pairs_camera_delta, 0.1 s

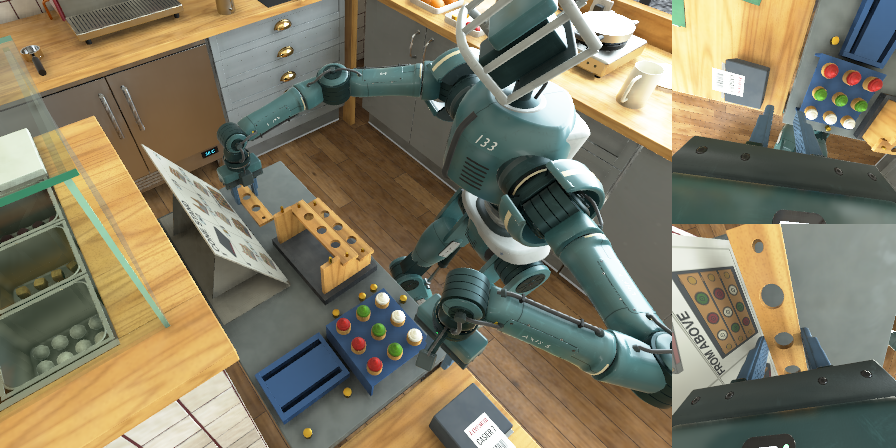R -258 -81 1244, 1 65 76, 81 -45 37, 45. L 185 233 776, 1 64 77, -61 -61 51, 29. Base. Camera 966, -1 -64 -77

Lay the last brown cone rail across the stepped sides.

R: position x=+0 y=-32 z=-39 grip=-10 | L: position x=+0 y=+0 z=+0 | base forward=+0 left=+0 turn_left=+0.0
